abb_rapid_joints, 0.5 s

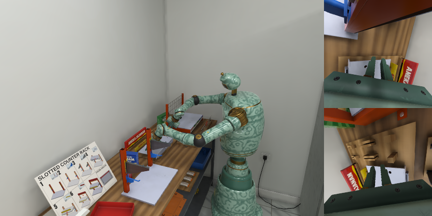R joints 91 18 -95 87 -157 98 148, 600 -86 96, 49 -15 -86, -83 22 -51, 16. L joints 71 29 -56 66 66 -82 -54, 706 270 84, 54 4 -84, 80 -31 51, 15. Torso joints 321. Base. Camera 334 1688 900, 17 -93 -31, -99 -17 -3
T_ROB_R: MoveAbsJ [91.1,18.0,-94.8,86.6,-156.9,98.2,148.3], vmax, fine, tool0;
T_ROB_R: g_MoveTo 15.6;
T_ROB_L: MoveAbsJ [70.7,29.4,-56.2,65.9,66.2,-81.7,-53.9], vmax, fine, tool0;
T_ROB_L: g_MoveTo 15.5;
Set_torso [321.3];
Set_base [0.0,0.0,0.0];

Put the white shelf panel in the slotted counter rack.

T_ROB_R: MoveAbsJ [88.4,17.1,-94.6,83.6,-158.1,95.3,149.1], vmax, fine, tool0;
T_ROB_L: MoveAbsJ [71.0,29.0,-55.1,62.2,70.1,-80.2,-59.6], vmax, fine, tool0;
